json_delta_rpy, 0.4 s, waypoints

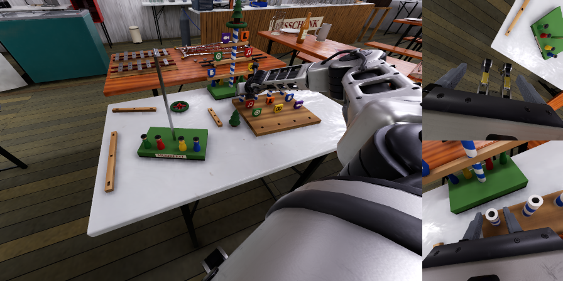R 582 -613 62, 68 -35 -64, -46 -89 0, 45. L 386 120 355, 0 0 -100, 0 -100 0, 110. Base. Head -38 45. Camera 104 -50 451, 56 -43 -71, -61 -79 0

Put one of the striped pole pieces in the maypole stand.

{"right": {"position": {"x": 0.1, "y": -0.1, "z": -0.1}, "grip": 0.00}, "left": {"position": {"x": 0.0, "y": 0.0, "z": -0.1}}, "base": {"forward": -0.1, "left": 0.0, "turn_left": 0.0}, "head": {"pan": 0.1, "tilt": -0.1}}
